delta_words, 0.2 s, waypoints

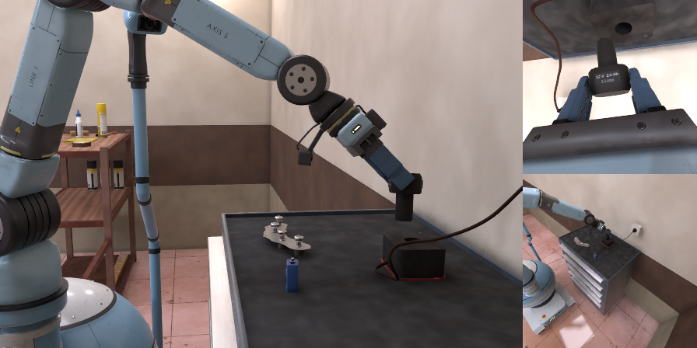R 225 158 830, 69 70 -18, 7 17 98, 53. Camera 318, 0 18 98, 100 0 0

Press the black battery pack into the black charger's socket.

R right 16 down 15 away 15 tipaway 8 cw 8 tipright 2 close 10
